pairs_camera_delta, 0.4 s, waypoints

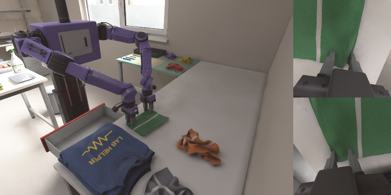R -93 150 967, 2 87 49, 72 32 -61, 31. L 13 86 1082, 6 89 45, -72 -27 64, 38. Base. Camera 1416, 0 -86 -50

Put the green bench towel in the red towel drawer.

R: position x=+3 y=+2 z=-2 grip=-13 | L: position x=+5 y=+3 z=-4 rotation rx=-0.1 ry=+0.0 rz=+0.0 grip=-13 | base forward=+0 left=+0 turn_left=+0.0
